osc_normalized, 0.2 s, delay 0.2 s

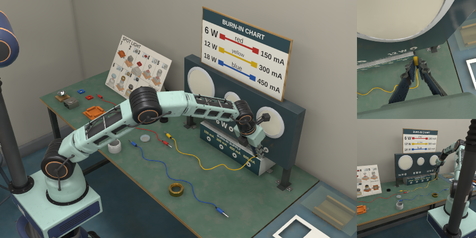R 689 -325 166, 45 0 -89, 1 -100 0, 12. Base. Camera -380 -1050 1229, 54 61 -58, 74 -67 -1

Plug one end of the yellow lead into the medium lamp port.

[0.097, 0.005, 0.001, 0.000, 0.000, 0.000, 1.00, 0.000, 0.000, 0.000]
